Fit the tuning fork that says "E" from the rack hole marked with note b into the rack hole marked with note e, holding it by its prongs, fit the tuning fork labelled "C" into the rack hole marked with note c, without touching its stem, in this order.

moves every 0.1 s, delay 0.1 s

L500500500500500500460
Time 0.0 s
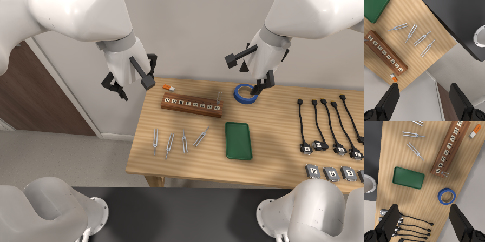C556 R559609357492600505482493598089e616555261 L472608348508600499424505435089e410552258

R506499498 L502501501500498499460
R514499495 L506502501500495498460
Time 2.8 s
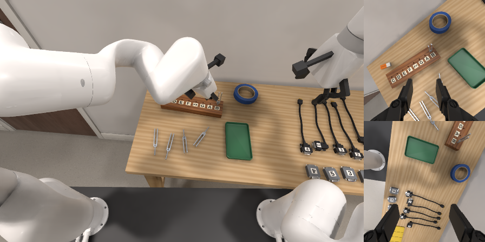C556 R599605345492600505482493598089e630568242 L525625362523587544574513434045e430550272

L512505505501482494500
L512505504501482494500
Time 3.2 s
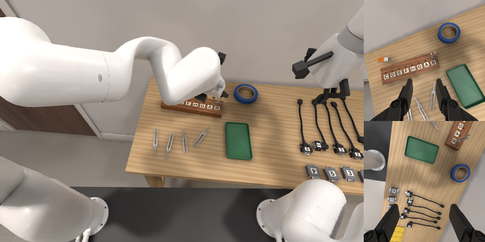C556 R599605345492600505482493598089e630568242 L530627364518584551590507456045e434550277

L512506505502483494500
L518510507501485495500
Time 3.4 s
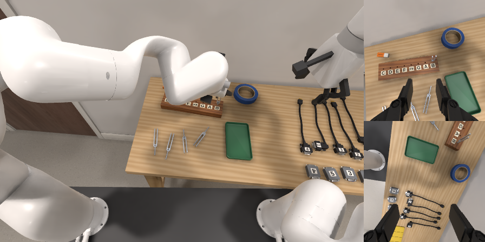C556 R599605345492600505482493598089e630568242 L532628365515583554595503469045e435551280

L523519512501490497500
L527527520
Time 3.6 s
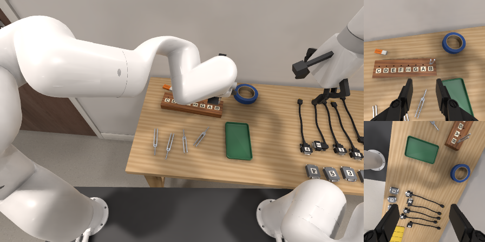C556 R599605345492600505482493598089e630568242 L537631367512582556598500479045e438552284

L521529520
L513523516500500500500
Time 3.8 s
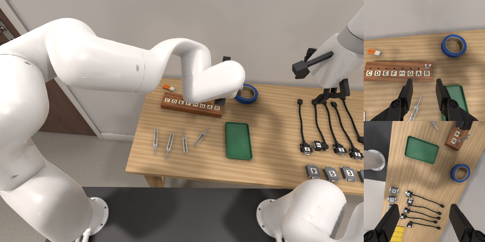C556 R599605345492600505482493598089e630568242 L542637371511582556598500481045e443555292

L506513509
R500500500 L502506505
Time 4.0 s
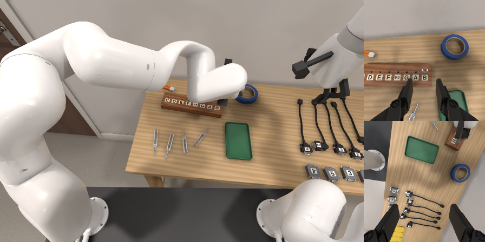C556 R599605345492600505482493598089e630568242 L544641374511582556598500481045e447558297

hold
hold
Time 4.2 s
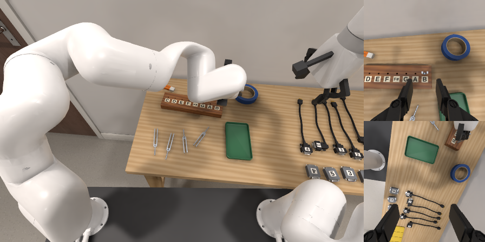C556 R599605345492600505482493598089e630568242 L544642375511582556598500481045e448559298

hold
L500505503
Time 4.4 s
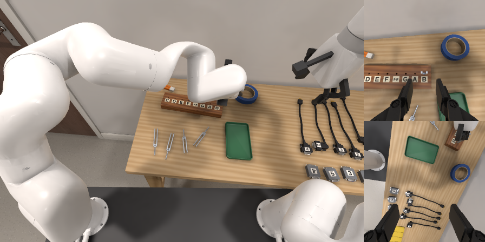C556 R599605345492600505482493598089e630568242 L544642375511582556598500481045e448559298

L501511507
L502518511
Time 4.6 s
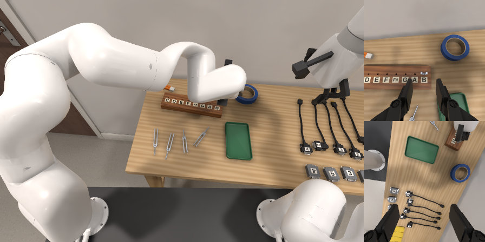C556 R599605345492600505482493598089e630568242 L544643375511582556598500480045e448559298

L503519513
L503519513500501500500
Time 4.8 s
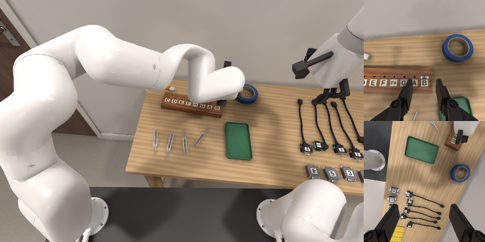C556 R599605345492600505482493598089e630568242 L545647378511582556598500481045e449561301

L502517511
L502511507
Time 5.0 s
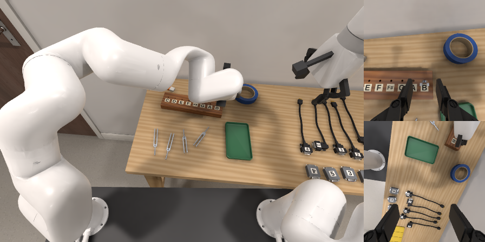C556 R599605345492600505482493598089e630568242 L545651381511582556598500480045e451563303

L502506504
hold
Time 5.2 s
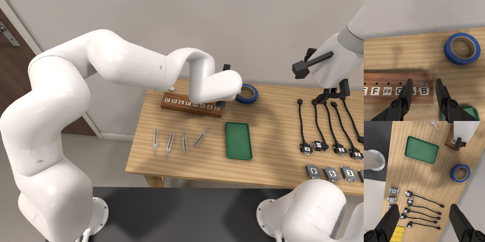C556 R599605345492600505482493598089e630568242 L546653381511582556598500480045e452564305

hold
hold
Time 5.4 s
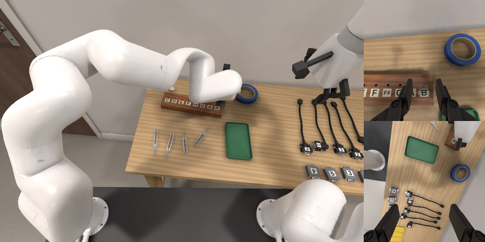C556 R599605345492600505482493598089e630568242 L546653382511582556598500480045e452565305

L500501499500500500460
L500500500500500500460
L500500500500500500460
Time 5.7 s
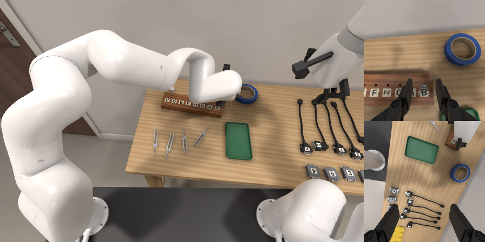C556 R599605345492600505482493598089e630568242 L546653382511582556598500480042e452565305

L500500500500500500471
L500500500
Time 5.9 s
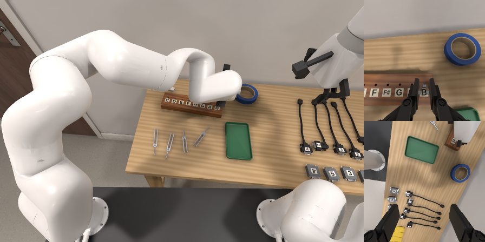C556 R599605345492600505482493598089e630568242 L546653382511582556598500480015e452565305

hold
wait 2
L500493500
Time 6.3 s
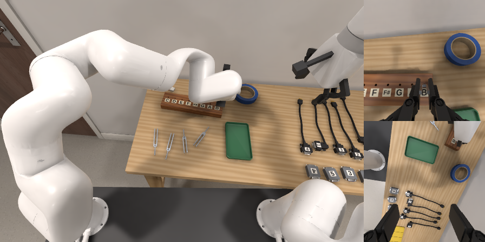C556 R599605345492600505482493598089e630568242 L546653382511582556598500480014e452565305

L500485500
L500479500
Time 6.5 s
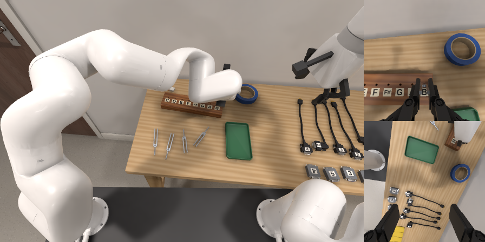C556 R599605345492600505482493598089e630568242 L546652382511582556598500480014e452565305

L498478500
L491477502
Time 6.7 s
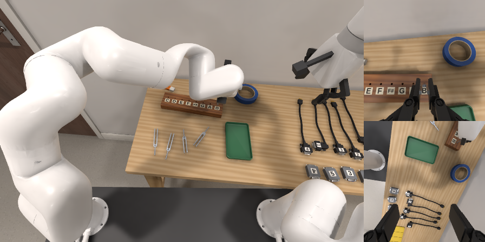C556 R599605345492600505482493598089e630568242 L546647382511582556598500480014e451563304

L480476504
L464485508
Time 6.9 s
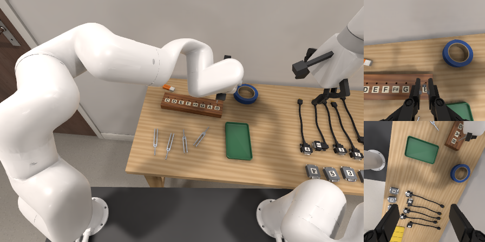C556 R599605345492600505482493598089e630568242 L544642382512582556598500480014e449562302

L452495510
L445500512
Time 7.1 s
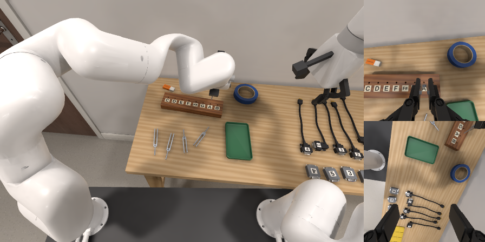C556 R599605345492600505482493598089e630568242 L535639384511582556598500480014e445559299

L445500512
L449501511
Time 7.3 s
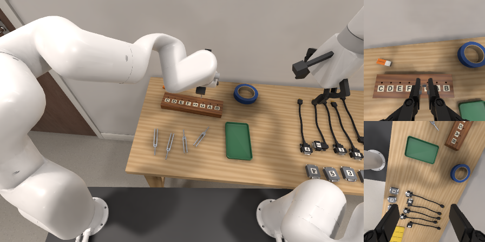C556 R599605345492600505482493598089e630568242 L524639387511582556598500480014e440556295

L454504510
L466508507
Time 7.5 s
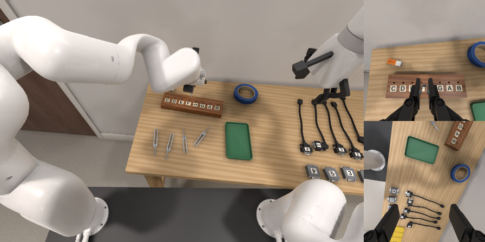C556 R599605345492600505482493598089e630568242 L514640388511582556598500480014e436553291

L478512505
L490514501
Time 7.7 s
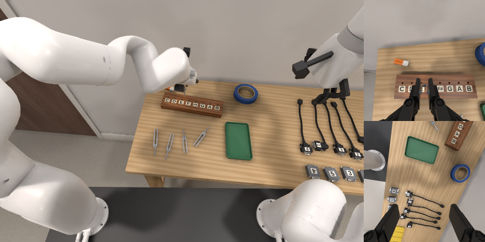C556 R599605345492600505482493598089e630568242 L507641390512582556598500480014e434553289

L496511501
L499507500
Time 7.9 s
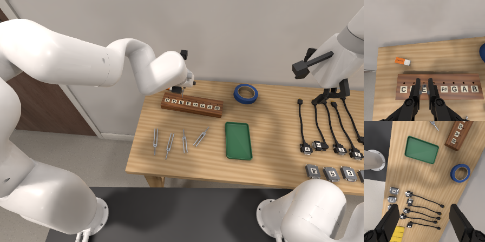C556 R599605345492600505482493598089e630568242 L505644390511582556598500480014e434553289

L501503500
hold
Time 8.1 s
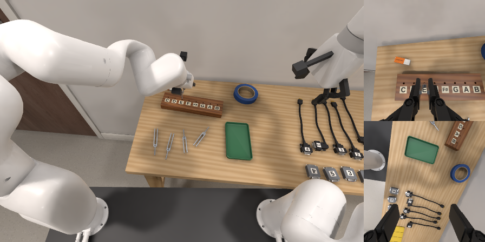C556 R599605345492600505482493598089e630568242 L505645390511582556598500480014e434553290

hold
L500500500
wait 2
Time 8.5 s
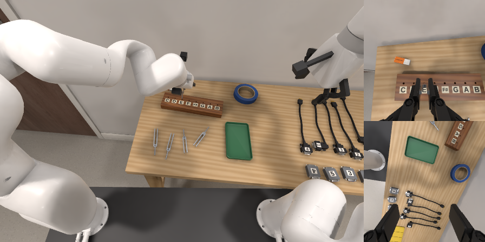C556 R599605345492600505482493598089e630568242 L506646390511582556598500480014e434553290

L500502500
L500503500
L500504500
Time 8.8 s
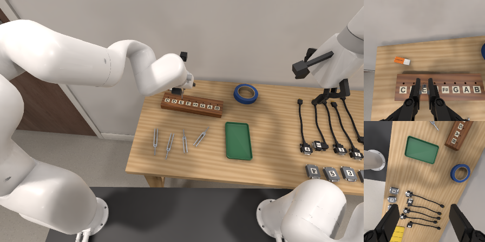C556 R599605345492600505482493598089e630568242 L506646390511582556598500480014e434553291

L500503500
L500504500
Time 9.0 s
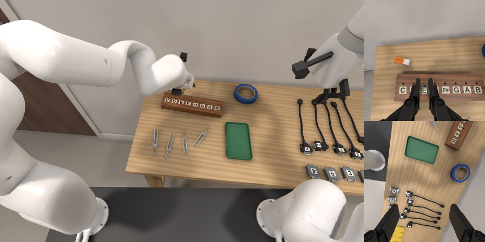C556 R599605345492600505482493598089e630568242 L505647390511582556598500480014e434553291

L499504500
hold
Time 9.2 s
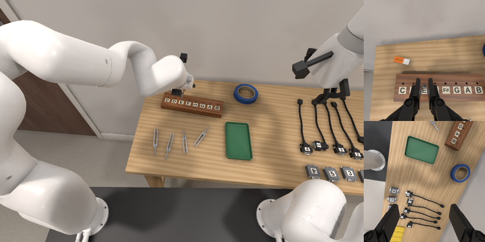C556 R599605345492600505482493598089e630568242 L505647390511582556598500480014e434553292

hold
hold
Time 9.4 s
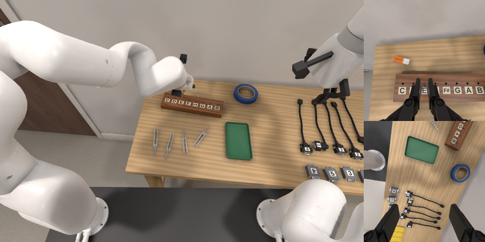C556 R599605345492600505482493598089e630568242 L505648390512582556598500480014e434553292

L500505500
L500511500
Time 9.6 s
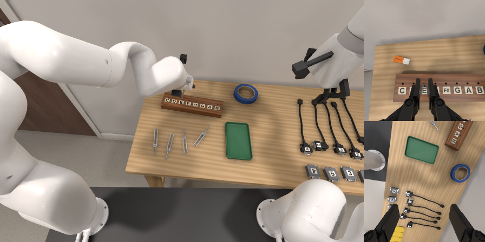C556 R599605345492600505482493598089e630568242 L505648390512582556598500480014e434553292

L500514500
L500512500
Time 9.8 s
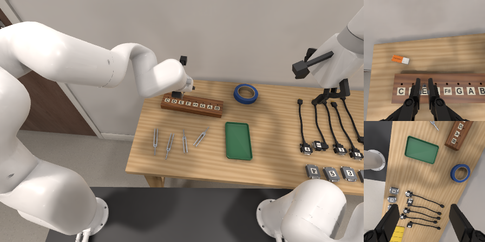C556 R599605345492600505482493598089e630568242 L505651390511582556598500480014e435554293

L500507500
hold
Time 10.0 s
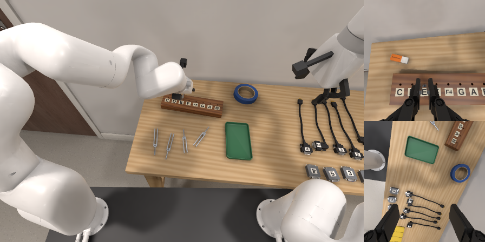C556 R599605345492600505482493598089e630568242 L505653390511582556598500480014e435554294

hold
L500501500500500500525
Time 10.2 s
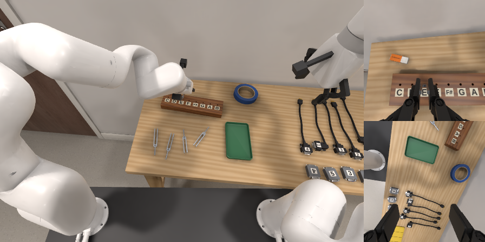C556 R599605345492600505482493598089e630568242 L505653390511582556598500480014e435555295

hold
hold
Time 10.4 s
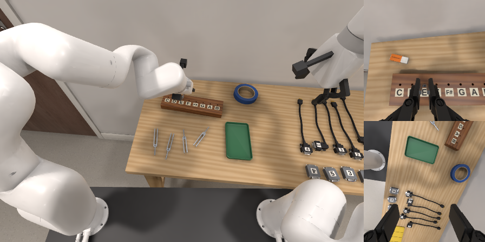C556 R599605345492600505482493598089e630568242 L505653390511582556598500480020e435555295

hold
hold
